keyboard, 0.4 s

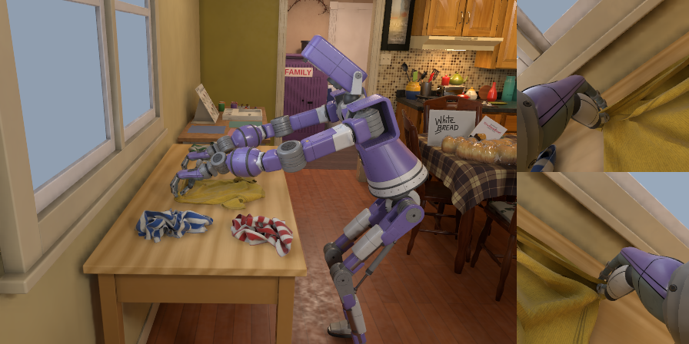R -310 610 1878, -40 92 -1, -91 -40 -5, 0, tips 17 44 122, 22 58 125, 4 55 124, -13 53 121. L -306 609 1619, -40 92 -1, 91 40 -2, 0, tips 16 -42 123, 22 -58 126, 4 -57 125, -12 -52 122. Base. Camera 1450, 1 30 95, 100 -2 0

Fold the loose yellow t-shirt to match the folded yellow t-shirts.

R> a4 f6 s1 j1 L> a4 f7 j1 x1
